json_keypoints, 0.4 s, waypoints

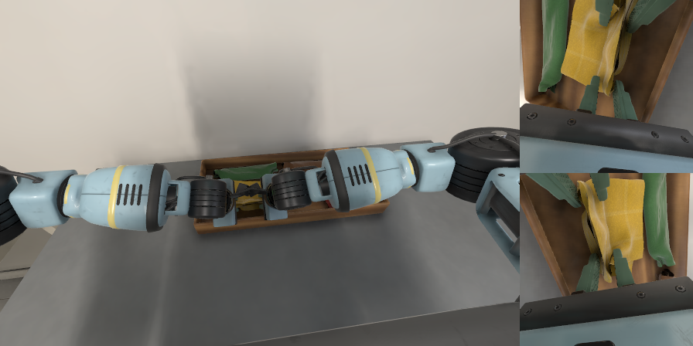R 523 -62 39, 54 19 -82, 84 0 55, 22. L 520 25 38, 53 -18 -83, -84 1 -54, 22. Base. Head -7 45. Camera 167 -10 510, 71 -9 -70, -12 -99 0
{"right": {"points": [458.4, -85.1, 138.0, 504.8, -62.0, 27.7, 540.4, -62.0, 50.8]}, "left": {"points": [456.0, 45.8, 137.2, 502.0, 24.7, 26.4, 537.3, 24.4, 49.0]}, "base": [0.0, 0.0, 0.000], "head": [-0.120, 0.779]}

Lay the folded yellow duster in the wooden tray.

{"right": {"points": [448.7, -87.7, 175.8, 487.0, -65.9, 62.2, 524.2, -66.0, 82.7]}, "left": {"points": [445.6, 49.3, 174.7, 484.0, 28.0, 61.1, 520.8, 27.9, 81.3]}, "base": [0.0, 0.2, 0.000], "head": [-0.118, 0.779]}
